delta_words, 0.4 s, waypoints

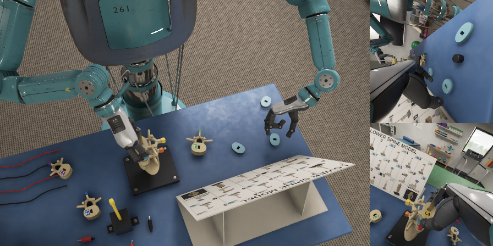R -106 949 460, 31 95 9, 28 0 -96, 43, tips 15 18 124, 24 76 125, 6 77 125. L 315 1097 575, -5 84 -54, 99 0 -11, 32, tips 15 -14 124, 15 -79 125, 6 -43 74. Base. Camera 1151, 1 87 48, 100 -1 0

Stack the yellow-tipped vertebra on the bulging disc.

R down 27 tipaway 0 close 15t502521496i499489498m500489498 L right 0 open 1t500500500i500500500m500500500 B500500500
